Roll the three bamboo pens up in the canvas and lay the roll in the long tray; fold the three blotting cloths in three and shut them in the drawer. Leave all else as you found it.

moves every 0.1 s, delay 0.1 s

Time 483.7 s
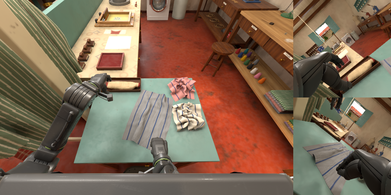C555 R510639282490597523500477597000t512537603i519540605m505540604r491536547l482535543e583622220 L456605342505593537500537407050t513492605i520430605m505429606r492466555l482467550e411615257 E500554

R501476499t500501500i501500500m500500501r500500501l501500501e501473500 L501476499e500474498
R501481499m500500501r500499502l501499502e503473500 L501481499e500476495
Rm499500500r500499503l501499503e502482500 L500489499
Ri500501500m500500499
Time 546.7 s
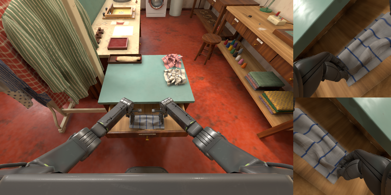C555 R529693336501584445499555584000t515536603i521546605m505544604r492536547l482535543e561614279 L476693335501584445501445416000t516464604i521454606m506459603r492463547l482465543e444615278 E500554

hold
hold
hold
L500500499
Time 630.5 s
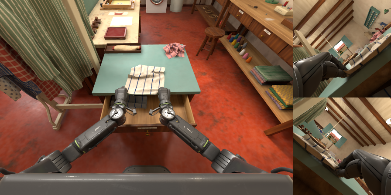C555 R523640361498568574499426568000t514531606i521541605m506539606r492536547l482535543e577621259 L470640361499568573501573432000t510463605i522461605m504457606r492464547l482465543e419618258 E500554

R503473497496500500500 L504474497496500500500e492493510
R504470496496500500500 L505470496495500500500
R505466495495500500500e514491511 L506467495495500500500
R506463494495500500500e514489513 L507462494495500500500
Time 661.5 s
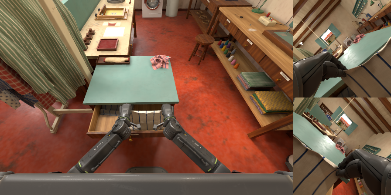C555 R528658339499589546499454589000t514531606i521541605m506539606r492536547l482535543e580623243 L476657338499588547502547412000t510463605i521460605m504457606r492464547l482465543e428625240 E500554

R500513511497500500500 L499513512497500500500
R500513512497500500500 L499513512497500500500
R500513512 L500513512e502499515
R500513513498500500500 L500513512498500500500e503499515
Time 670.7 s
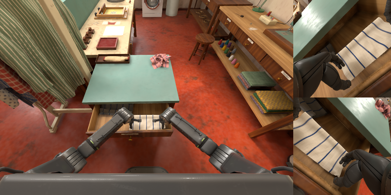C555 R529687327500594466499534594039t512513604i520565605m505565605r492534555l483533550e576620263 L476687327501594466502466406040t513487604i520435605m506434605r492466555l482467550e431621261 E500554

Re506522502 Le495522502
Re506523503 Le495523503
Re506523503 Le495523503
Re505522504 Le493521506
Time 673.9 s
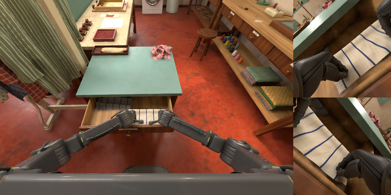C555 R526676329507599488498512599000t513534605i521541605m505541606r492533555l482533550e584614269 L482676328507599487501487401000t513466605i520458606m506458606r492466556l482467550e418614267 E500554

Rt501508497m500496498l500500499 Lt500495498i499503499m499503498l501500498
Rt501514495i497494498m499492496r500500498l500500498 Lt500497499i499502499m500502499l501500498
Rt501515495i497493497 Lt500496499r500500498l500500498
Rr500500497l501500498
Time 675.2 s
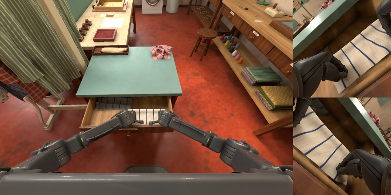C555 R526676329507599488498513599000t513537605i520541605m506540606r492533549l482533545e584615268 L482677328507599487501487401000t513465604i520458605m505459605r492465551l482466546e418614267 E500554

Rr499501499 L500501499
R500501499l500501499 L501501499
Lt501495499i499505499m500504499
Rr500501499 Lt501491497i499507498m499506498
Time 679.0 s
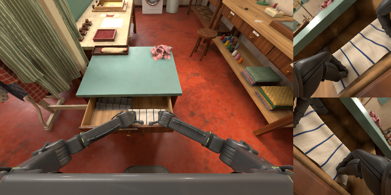C555 R526677329507599488498512599000t513537605i520541605m506540606r492536547l482535543e584615268 L482678328507599487501487401000t513465604i520461605m505461605r491464547l481465543e419615267 E500554

R501501499m499493496 L500501499
L500501499
L500502499
R500501499
L500501499
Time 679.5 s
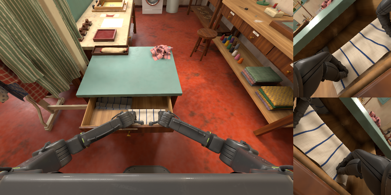C555 R526678329507599488498512599000t513536606i520541605m506539606r492536547l482535543e584615268 L482678328507599487501487401000t513465604i520461605m505461605r491464547l481465543e419615267 E500554

L500500499
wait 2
R502501499500500498500 L502500499501500499500
R505501499501499497500 L504500500501499498500
R508500500501499495500 L507500500502499497500
R510500500502499493500 L509500501502499496500
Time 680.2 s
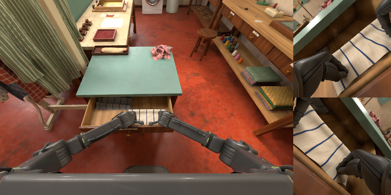C555 R526678329509599488498512599000t513537605i520541605m506539606r492536547l482535543e584615268 L483678328508599488501488401000t513465604i520460605m505462604r491464547l481465543e419615267 E500554

R510500501502500492500 L509500501503500495500
R508501501502500492500 L508500502503500495500
R505501502502500494500 L505500502503500496500
R503501502503499495500 L504500503503499496500
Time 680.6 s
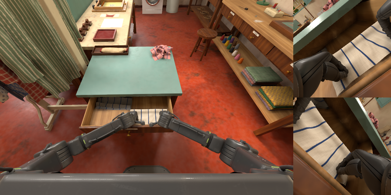C555 R529678330517598490499510599000t514537605i520541605m506539606r492536547l482535543e584615269 L485678329513599491501490400000t513465604i520460605m505463604r491464547l481465543e420616266 E500554

R502501504504500496500 L502500504504500497500
R502501505505500497500 L502500506505500498500
R501501507505500498500 L501500507506501499500
R501501509506500499500 L501500509506501499500
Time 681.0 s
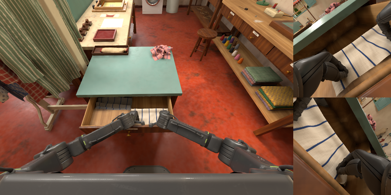C555 R530678331522597494499506600000t513536606i520540605m506539606r492536547l482535543e583615269 L486678331517598495501494400000t513465604i520460605m505463604r491464547l481465543e420616265 E500554

R501501510506500499500 L500501510506501499500
R501501512506500499500 L500501512505501499500
R501501513505500499500 L500501513505501499500
R500501515505500499500 L500501515505501499500
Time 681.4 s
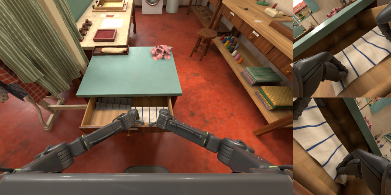C555 R531678335523597501499499600000t513536606i520540605m506539606r492536547l482535543e582615270 L487678334518598501500501400000t513465604i520460605m505463604r491464547l481465543e421617265 E500554

R500501516505500499500 L500501516506501499500
R500501517506500499500 L499501517506501499500
R500501515505500499500 L499501516505501499500
R500501513504500500500 L499501513504501499500
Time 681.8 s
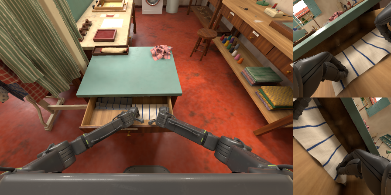C555 R530678340524597506499494600000t513536606i520540605m506539606r492536547l482535543e580615271 L487678339519598506499506400000t513465604i520460605m505463603r491464547l481465543e422617266 E500554

R500501508 L500501508
L500501504
hold
hold
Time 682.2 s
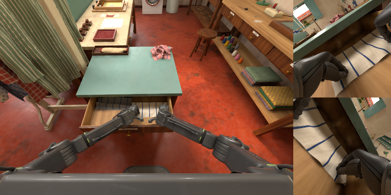C555 R530678344524597510498490600000t513536606i520540605m506539606r492536547l482535543e579615272 L487678343520598510498510401000t513465604i520460605m505463603r491464547l481465543e423616267 E500554

hold
R500501501501500499500 L500501501501500500500
R500501503502500499500 L500501503502500500500
R500501505503500500500 L500501505503500500500
R500501506503500500500 L499501506503500500500
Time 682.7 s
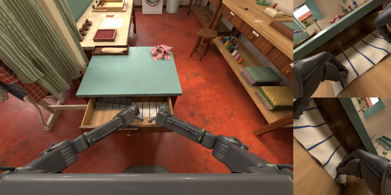C555 R530678344525596511498489599000t513536606i520540605m506539606r492536547l482535543e578615272 L487678344520597511498512401000t513465604i520460605m505463604r491464547l481465543e424617267 E500554

R501501507504500500500 L499501506503500500500
R501501507504500500500 L499501506503501500500
R500501507504500500500 L500501507504501500500
R500501507503500500500 L500501507504501500500
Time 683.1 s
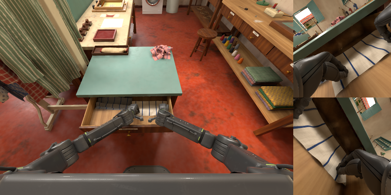C555 R530678347524596515498485599000t513536605i520541605m506539606r492536547l482535543e578615273 L487678346520597514497515401000t513465604i520460605m505463604r491464547l481465543e424617268 E500554

R500501507503500500500 L500501507504500500500
R500501507504500500500 L500501506503500500500
R500501507504500500500e497499504 L500501506503500500500e502499503
R500501507504500500500e497499505 L499501507503500500500
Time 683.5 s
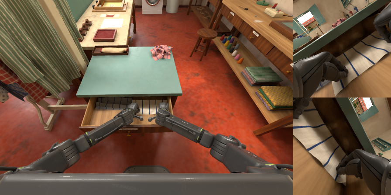C555 R530677349525595519498481598000t513537605i520541605m506539606r492536547l482535543e577615273 L487678349520596518497519402000t513465604i520460605m505463604r491464547l481465543e425617268 E500554

R500501507503500500500 L499501507504501500500
R500501506504500500500 L499501507504501499500
R500501506504500500500 L500501507504501500500
R500501507504500500500 L500501507504500500500
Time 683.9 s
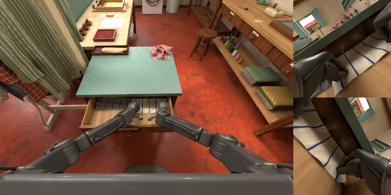C555 R530677352525594523498477597000t513537605i520541605m506539606r492536547l482535543e576615274 L487678351521595522496523403000t513465604i520460605m505463604r491464547l481465543e426617268 E500554

R500501507503500500500 L500501507504500500500
R500501507503500500500 L499501507
R500501507504500500500 L500501507503500499500
R500501507504500499500 L500501507503500500500
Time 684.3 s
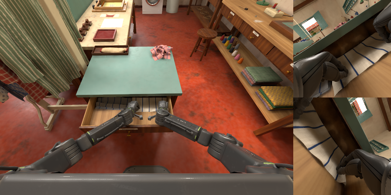C555 R530677354525593526498474597000t513537605i520541605m506539606r492536547l482535543e575615275 L486678353521594525496527404000t513464604i520460605m505463604r491464547l481465543e427617268 E500554

R500501507504500500500 L500501507504501500500
R500501507503500500500 L499501507504501500500
R501501507503501500500 L499501507
R501501507504500500500 L499501506503500500500
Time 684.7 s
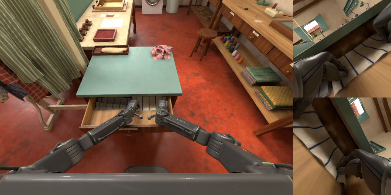C555 R530677357525592530498470595000t513537605i520541605m506539606r492536547l482535543e573615275 L486678356522593529495531405000t513464604i520460605m505463604r491464547l481465543e429618269 E500554

R501501507504500500500 L500501506503500500500
R500501505503500500500 L500501504503500500500
L500501503
hold
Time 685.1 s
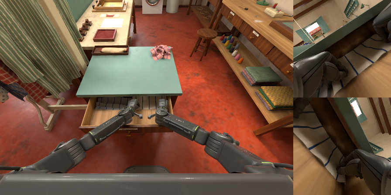C555 R530677359526591533498466594000t513537605i520541605m506539606r492536547l482535543e572615276 L486678358522592532495534406000t513464604i520460605m505463604r491464547l481465543e430618269 E500554

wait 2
R500500500 L500500500
R500498500499500500500 L500498500499500499500
R500494499498500500500 L499494499498501499500
R500490497497500501500 L499488497498501500500
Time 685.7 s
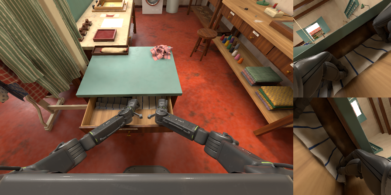C555 R530677359526591533498466594000t514537605i520541605m506539606r492536547l482535543e572615276 L486678358522592532495534406000t513464604i520460605m505463604r491464547l481465543e430618269 E500554

R499484493497500502500 L498482494497500501500
R499479488497499503500 L498478489497499502500
R498472480496499504500 L494472480496497504500
R497467473496498506500e527494492 L490466472496497505500e472491493
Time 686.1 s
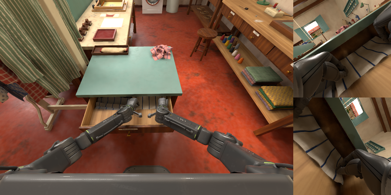C555 R530673357524592530499469595000t514537605i520541605m506539606r492536547l482535543e575615275 L486673356521593529495531405000t513464604i521460605m505463604r491464547l481465543e426616269 E500554

R497462470496498507500t499501499i499500500m499503500r500500501 L487461469496497506500t500497499i499500500m500497501r500500502l501500502e469489492
R498459472497498507500t499500499r500499504l500499503 L484459471497497506500r500501504l501501503e471488494
R500458480499498507500r500499505l501498505 L483459479499496506500t500496498i499501499r500501504l501501504e476489496
R502459489502498506500t499502499r500499506l501498505 L482459488501496506500t499498499i499502499
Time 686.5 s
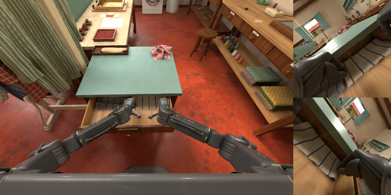C555 R529661348516595526499473596000t513536605i520542606m505541606r492535548l482535543e585613272 L482661347514596526497527404000t514464604i521458605m505462604r491465549l482466544e416613266 E500554

R505460496506498506500t500503499m500500499 L481459496504496505500r500501502
R508460500508498507500t500504499i500498499l500500502 L480459500506497505500t500497499r500500501
R511459503509498507500 L479459503507497505500
R513459505510497507500t500504499m500499500 L479459505507497505500r500500499
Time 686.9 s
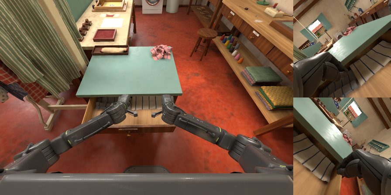C555 R529648345510595530498470595000t513536605i520542606m505541605r492534554l482533548e592610270 L476648344508596528499529404000t513465604i520459605m505461604r491466552l482466547e409610265 E500554

R513464507509498505500e520485499 L481464507506497504500t500497499l500500499
R512471507507498504500t500503498r500500499l500500499 L484471507505497504500i500500499m500498501
R508482506 L490482505
Rm499500500 Lt499497499
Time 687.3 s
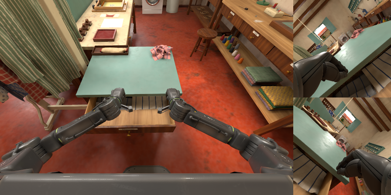C555 R534634348501591541498459591000t513536605i520542605m505541605r492534554l482533549e599605269 L468634347501593537501537407000t513465604i520459605m505461604r491466551l482466546e405606266 E500554

Rt500505498i499497499m499499499
R500499499r500500499l501501499 Lt499498499i500499500
Lt499498498
Rr500500498l500501499 Lm499498500
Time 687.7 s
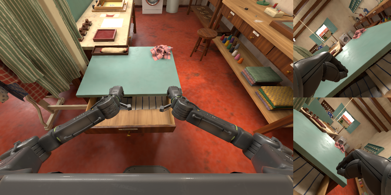C555 R535632349500591542498458591000t513537604i520542605m504541604r492534553l482533548e600604269 L467632348500593538501538407000t513465604i520459605m505461604r491466551l482466546e404605266 E500554

Rl500500499 Li501499500
Lt499498499 B503498500
Lm500498501 B511493500
B523485500
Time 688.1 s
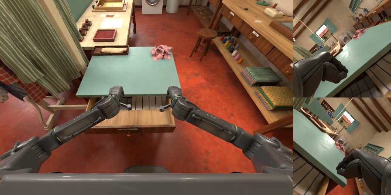C555 R535632349500591542498458591000t513537604i520542605m504541604r492534551l482534546e600604269 L467632348500593538501538407000t513465603i520460605m504460603r491466551l482466546e405606267 E500554

R502501502500500501500 B535477500
B545471499
R503502502i500498499 B551467499
Lm500499501 B554465499
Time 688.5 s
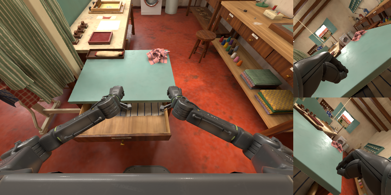C555 R535632349500591542499458591000t513537604i520542605m504541604r492534551l482534546e601604270 L467632348500593538501538407000t513465603i520460605m504460604r491466551l482466546e405606268 E500554

Rt501504499 B553466500
B549469500
Ri499498500 B541474500
B531480499
